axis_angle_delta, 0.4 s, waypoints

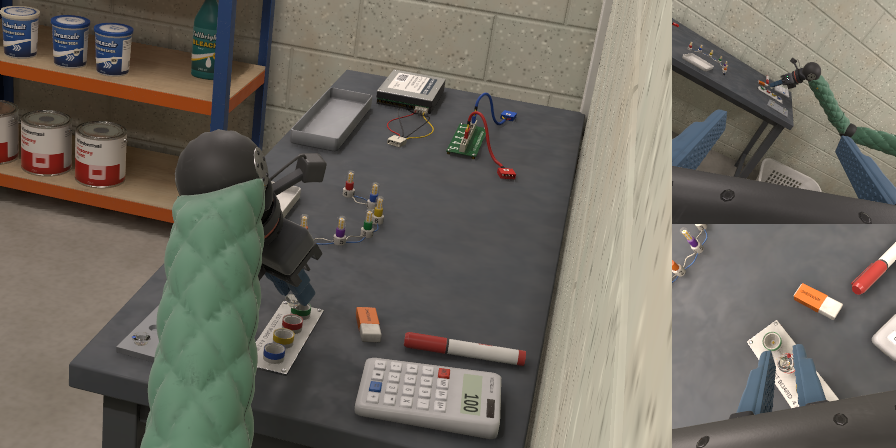R 839 -616 57, 55 -27 -79, -43 -90 0, 19. L 858 59 214, -2 -100 -7, -94 0 33, 110. Camera -224 -877 641, 89 19 -42, 25 -96 11

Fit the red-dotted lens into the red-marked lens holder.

right position: 0.2 -0.1 -2.1; gripper: 1.5
left position: 0.0 0.0 0.0; rotation: -0.75 -0.64 0.19 0.1
